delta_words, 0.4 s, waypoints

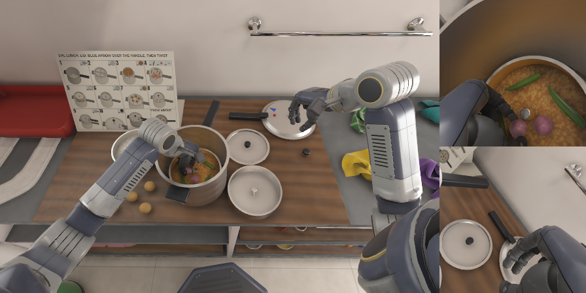R 217 439 389, 0 100 0, -40 0 92, 15, tips 15 31 125, 24 62 125, 6 62 126, -10 41 66, -21 39 60. L -106 623 350, -13 96 -24, -45 -28 -85, 11, tips 15 -28 124, 15 -64 126, 7 -44 64, -10 -42 58, -21 -41 52. Base. Head -9 54. Camera 693, 0 82 58, 100 0 0

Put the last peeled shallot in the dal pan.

R right 0 tipaway 0 close 1t500500500i500500500m500499500r500500499l499500500 L left 1 down 1 tipaway 0 open 6t500504500i500496500m500500500r500501501l500500500 B500500500 E501500
